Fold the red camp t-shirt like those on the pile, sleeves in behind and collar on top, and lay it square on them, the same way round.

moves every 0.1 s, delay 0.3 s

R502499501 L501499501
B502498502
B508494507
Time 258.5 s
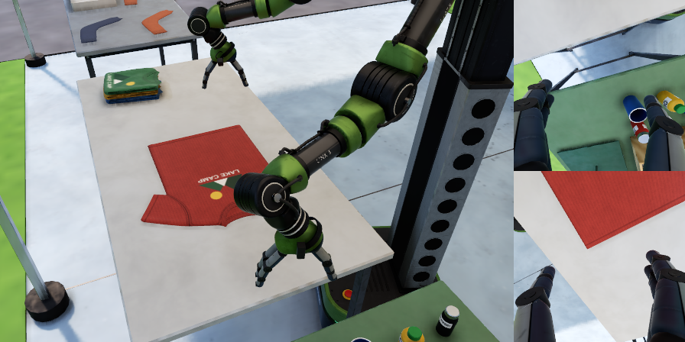C539 R468678598500600500400500497126t500425646i512574647m488574647e532592594 L518678385500600500600500503126t500575645i512426647m488426647e563603442

B517488514
B526481521
B533476527
B539472532
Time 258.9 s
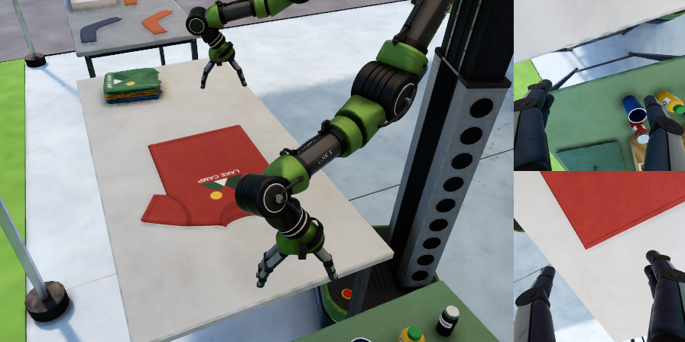C539 R466677597500600501400500495126t500425646i512574647m488574647e530592594 L519678385500600500600500505126t500575645i512426647m488426647e563603442

B544468537
B548466540
B550465542
B551464542
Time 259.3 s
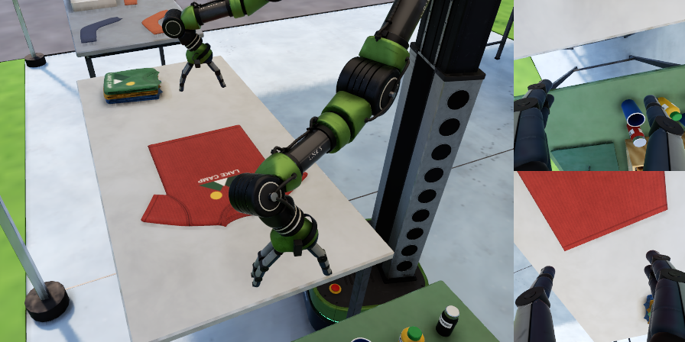C539 R444678594500600500401500487126t500425646i512574647m488574647e511591596 L516678387500600500599500514126t500575645i512426647m488426647e556603447

B550465541
B547467539
B543469536
B538472532
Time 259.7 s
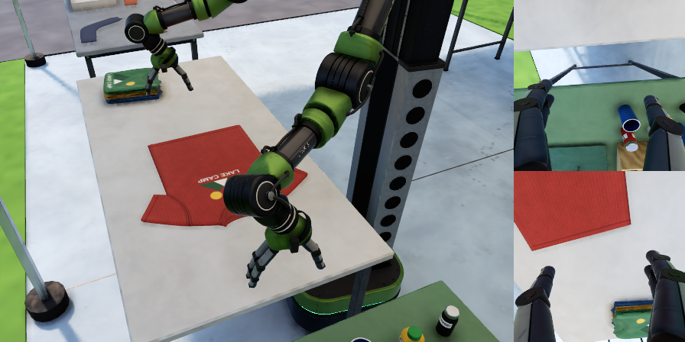C539 R416678584500600501403500474126t500425646i512574647m488574647e482591595 L513678388500600500597500526126t500575645i512426647m488426647e545603453

B532477527
B524482521
B516488514
B508494507
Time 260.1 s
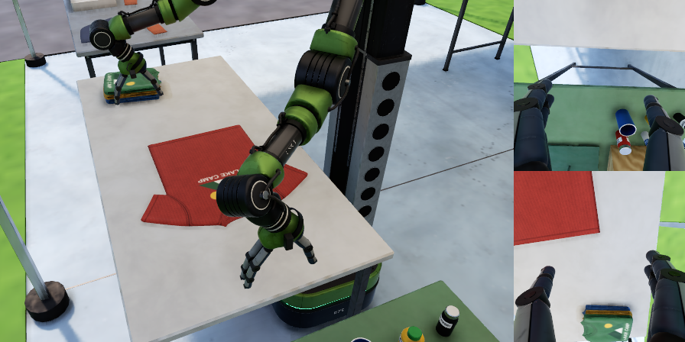C539 R393678574500600500407500464126t500425646i512574647m488574647e457592592 L510678390500600500593500536126t500575645i512426647m488426647e536603457

hold
hold
hold
hold
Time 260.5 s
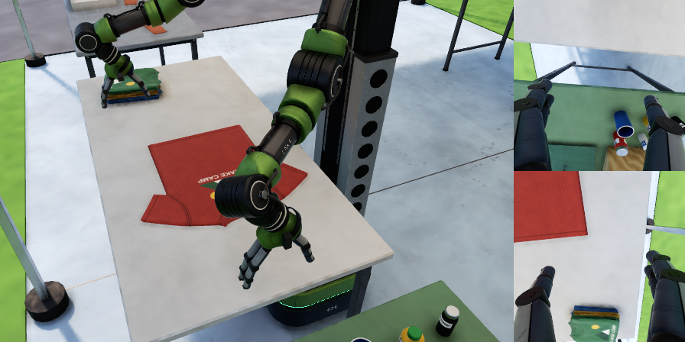C539 R385678570500600501408500461126t500425646i512574647m488574647e447592590 L510678390500600500592500539126t500575645i512426647m488426647e532604459

hold
hold
hold
hold
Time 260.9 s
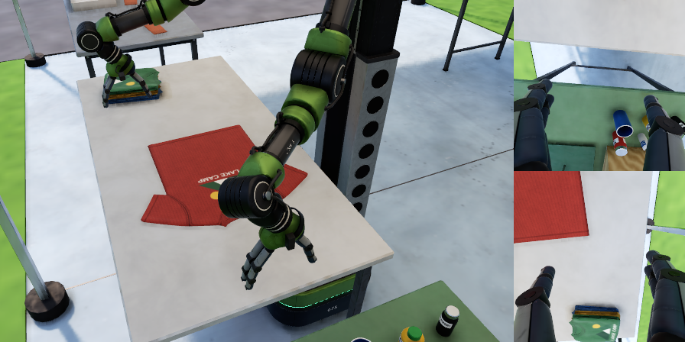C539 R386678570500600501408500461126t500425646i512574647m488574647e447592590 L511678390500600500592500539126t500575645i512426647m488426647e531603459

hold
R502499501 L501500501
R502505501e496502499 L500505501e498504498
R501514501e497511499 L500514501e498513498
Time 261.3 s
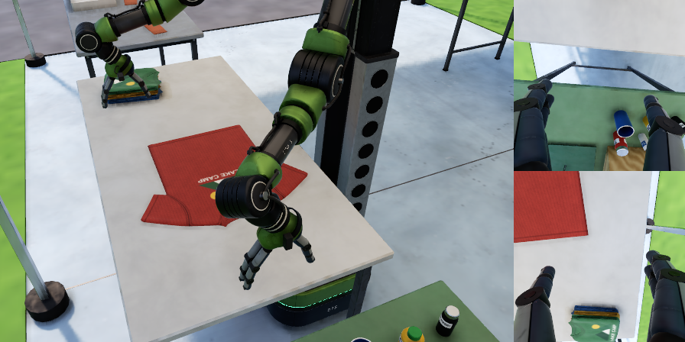C539 R386678570500600501408500461126t500425646i512574647m488574647e447592590 L510678390500600500592500539126t500575645i512426647m488426647e531603459

R501523502e496518499 L500523502e498521498
R501528502e494518498 L500527502e498523498
R501527502e494518498 L501527501e498523498
R502523501e498522499 L501522501e499524499
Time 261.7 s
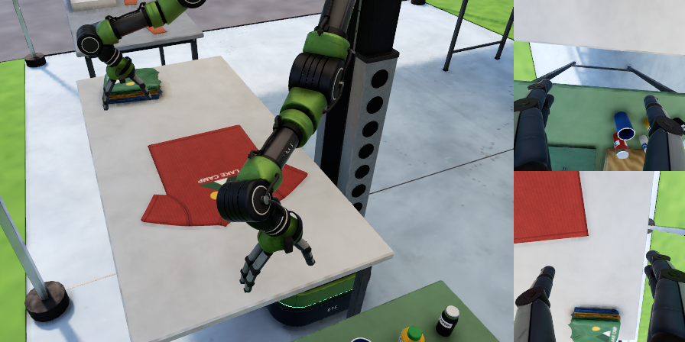C539 R386681570500600501408500461126t500425646i512574647m488574647e447593590 L510682390500600500592500539126t500575645i512426647m488426647e531605458

R501514501e501522500 L501514501e499520500
Re501512500 L501505502e499511500
R502500502
hold
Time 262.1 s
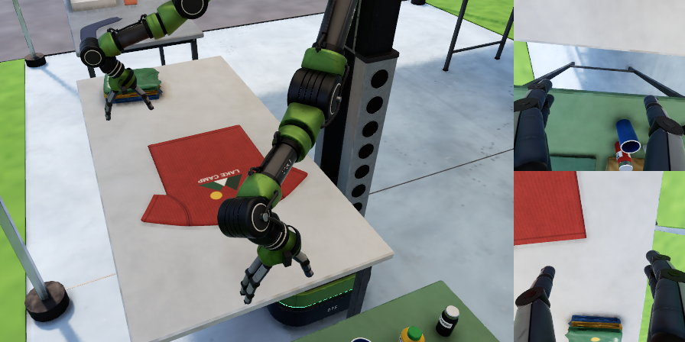C539 R386691570500600501408500461126t500425646i512574647m488574647e446601589 L510691390500600500592500539126t500575645i512426647m488426647e531614458

hold
hold
Rt500501500i500499500m500499500 Lt500499500i500501500m500501500
R502501501t500509500i500491500m500491500 L499501502499500501500t500491500i500509500m500509500
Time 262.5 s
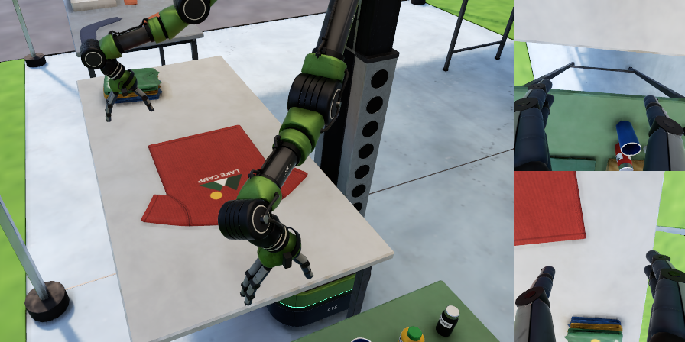C539 R386691570500600501408500461126t500425646i512574647m488574647e447606590 L510692390500600500592500539126t500575645i512426647m488426647e531617459

R503503501499500501500t500512500i500488500m500488500 L497503504499500502500t500488500i500512500m500512500
R504505502499500502500t500511500i500489500m500489500 L495506506499500503500t500489500i500511500m500511500
R504507502498500504500t500510499i500490499m500490499 L493508508498500504500t500489500i500511500m500511500
R505510502498500504500t500511500i500489500m500489500 L490511511497500505500t500489500i500511500m500511500
R506512502498500505500t500511500i500489500m500489500 L487513515497500507500t500489500i500511500m500511500
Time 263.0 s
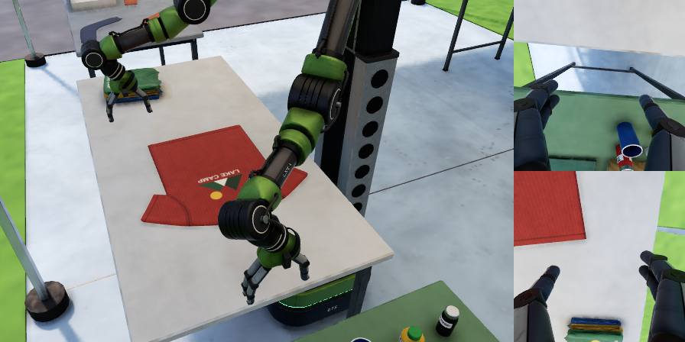C539 R386692570499600500408500461112t500435646i512564647m488564647e447606590 L509693390499600500592501539113t500566646i512436647m488436647e531617459

R508513502497499505500t500512500i500488500m500488500 L484514519497500508500t500489500i500511500m500511500
R510513502497499506500t500511500i500489500m500489500 L481513524497500508500t500489500i500511500m500511500
R512513503497500506500t500511500i500489500m500489500 L478513529497500508500t500489500i500511500m500511500
R513513503498500505500t500512500i500488500m500488500 L476513535497500507500t500489500i500512500m500512500
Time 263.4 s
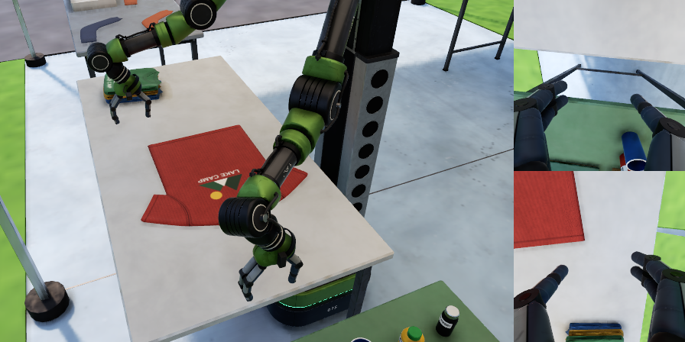C539 R388697570494600497408493461084t500448646i512550647m488550647e453612592 L504698395491600496591510539085t500552646i512449647m488449647e533621465

R514512502498500504500t500503500i500498500m500498500 L474512540497500506500t500498500i500501500m500501500
R515512502498500503500t500514498i500489499m500489499 L472511543497500505500t500491499i500507499m500507499
R516512502498500503500t500501500i500499500m500499500 L471510545498500505500t500497500i500503500m500503500
R516511502t500514497i500489498m500489498 L472510546t500495500i500505500m500505500
